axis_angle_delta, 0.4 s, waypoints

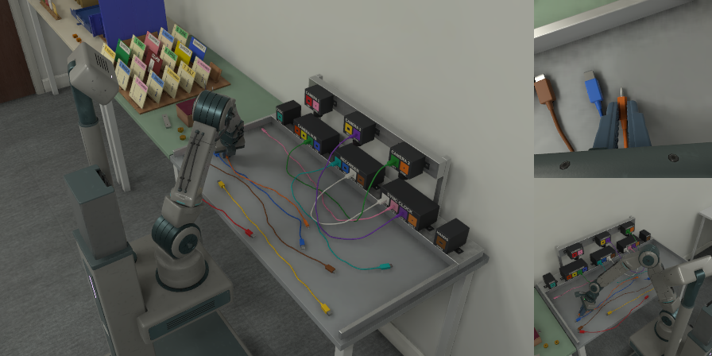R 434 375 15, 12 48 -87, 97 -24 0, 9. Base. Camera -366 -1210 1279, 41 67 -62, 84 -54 -2

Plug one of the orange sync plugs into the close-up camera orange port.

position: 0.0 -0.2 1.9; rotation: -0.01 0.08 -1.00 1.0; gripper: 0.0
base: 0.0 0.0 0.0
